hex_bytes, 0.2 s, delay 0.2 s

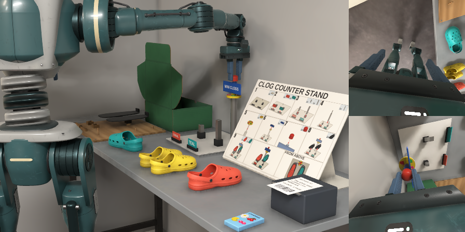R 229 243 1857, 0 100 0, -86 0 -51, 27. L -484 217 1709, 0 100 0, 100 0 -1, 110. Base. Camera 1294, 0 21 98, 100 1 0

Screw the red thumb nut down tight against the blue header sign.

8008008007FD7FF4F2B2B800800800800800800000800800800
